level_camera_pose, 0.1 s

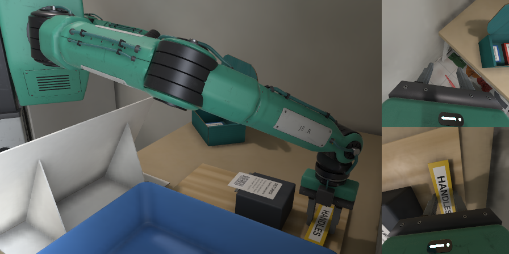R 305 484 593, -1 100 0, 84 0 -55, 39. L -58 345 1484, 57 82 4, 5 1 -100, 60. Base. Camera 511, 0 38 93, 100 0 0
R576621398499600500584500445039 L485586621557582504505501400060 B500500500

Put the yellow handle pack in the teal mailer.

R576621398500600500584500445035
